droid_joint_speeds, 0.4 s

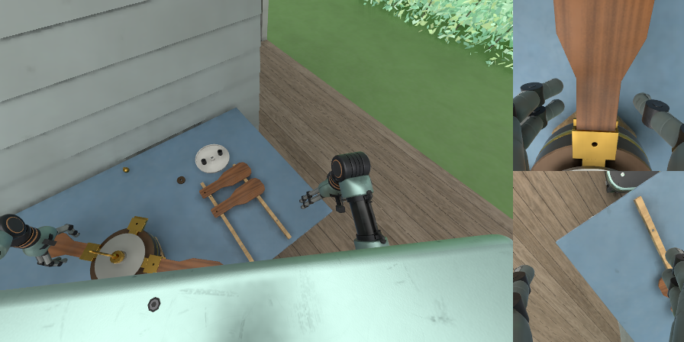R joints -9 10 119 10 -109 -85, 358 -270 247, 0 0 -100, 0 100 0, 126, tips 0 -75 146, 12 74 147, -12 74 147. L joints -10 55 63 60 -64 142, 315 654 156, 1 5 -100, 96 -27 -1, 70, tips 0 44 145, 12 -43 146, -12 -43 146. Torso joints 932. Base. Camera 119 -5 917, 50 -5 -87, -10 -99 0

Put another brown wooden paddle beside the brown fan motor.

[0.01, 0.00, -0.01, 0.00, 0.00, 0.00, 0.00, 0.000, 0.000, 0.000, 0.000, 0.000, 0.000, 0.000, 0.000, 0.000, 0.00, 0.09, 0.52, -0.18, -0.44, -0.62, 0.45, 0.000, 0.000, 0.000, 0.000, 0.000, 0.000, 0.000, 0.000, 0.000, 0.000, 0.000, 0.000, 0.000]
